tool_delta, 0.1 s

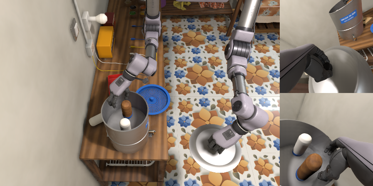R -138 919 602, -15 98 -13, -75 -20 -63, 64, tips 12 3 124, 24 82 126, 5 82 125, -11 40 66, -27 38 59. L 305 947 389, 0 100 0, 93 0 37, 25, tips 16 -26 124, 22 -65 126, 5 -66 125, -12 -59 122, -31 -60 109. Base. Camera 1923, -3 81 58, 100 4 0

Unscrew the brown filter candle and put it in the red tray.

R500487499501500500492t501508501i500500500m500500500r500500499l500500500 L500500500500500500485t502473491i499514496m500514494r500500500l500500500 B500500500
